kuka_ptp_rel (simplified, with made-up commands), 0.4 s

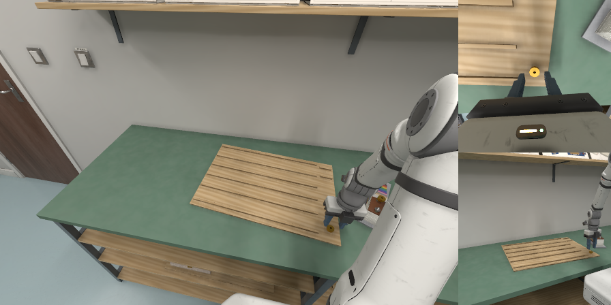R joints 18 22 129 0 29 -19, 440 -125 54, 1 0 -100, 0 -100 0, 41. Torso joints 507. Base. Camera 7 167 698, 75 15 -65, 19 -98 0

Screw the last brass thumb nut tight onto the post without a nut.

PTP_REL {A1 -0.05, A2 0.50, A3 0.08, A4 0.01, A5 -0.57, A6 0.03}
